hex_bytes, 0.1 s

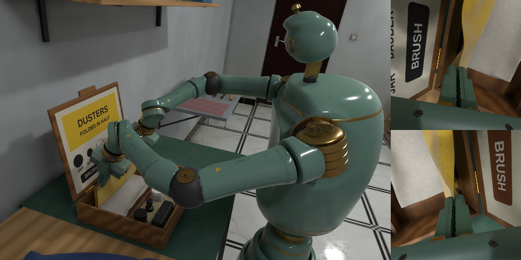R -180 570 928, -32 94 10, -90 -34 29, 2. L -248 567 738, -33 93 12, 89 35 -28, 2. Base. Camera 688, 4 43 90, 100 -10 0

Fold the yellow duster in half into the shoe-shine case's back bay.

80076E846800800800FFF7FE895852800800800FFF800800800
